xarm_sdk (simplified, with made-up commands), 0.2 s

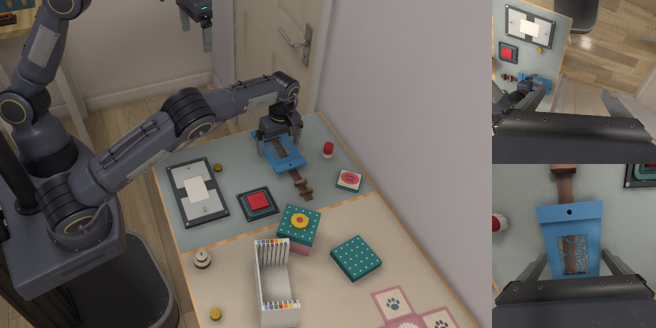R 651 -199 875, 0 0 -100, -99 16 0, 110. L 521 20 1177, 0 0 -100, 0 100 0, 110. Base. Camera 101 -877 1794, 35 55 -76, 84 -54 0
right.set_servo_cartesian([651.1, -199.0, 875.1, -179.9, -0.1, -99.1])
right.set_gripper_position(846)
left.set_servo_cartesian([520.7, 19.9, 1177.5, 179.9, -0.1, -180.0])
left.set_gripper_position(850)
base.move(0.0, 0.0, 0.0)

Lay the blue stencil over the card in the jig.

right.set_servo_cartesian([651.2, -199.0, 875.2, -179.9, -0.1, -99.1])
right.set_gripper_position(731)
left.set_servo_cartesian([520.8, 20.0, 1177.4, 179.9, 0.0, -180.0])
